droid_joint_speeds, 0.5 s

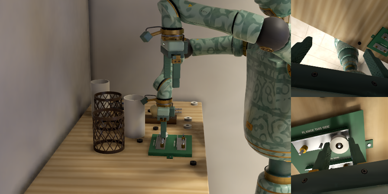R joints 88 35 -109 98 -122 82 -123, 452 -166 943, 0 0 -100, -26 -97 0, 37. L joints 127 36 -107 75 157 -123 80, 518 253 1279, 0 0 -100, 0 -100 0, 110. Torso joints 412. Base. Camera 802 1509 1593, -15 -95 -28, -99 16 0

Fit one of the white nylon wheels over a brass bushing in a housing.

[-0.01, -0.01, 0.00, -0.02, 0.00, -0.01, 0.00, 0.74, 0.00, 0.00, 0.00, 0.00, 0.00, 0.00, 0.00, 0.00, 0.000, 0.000, 0.000, 0.000]
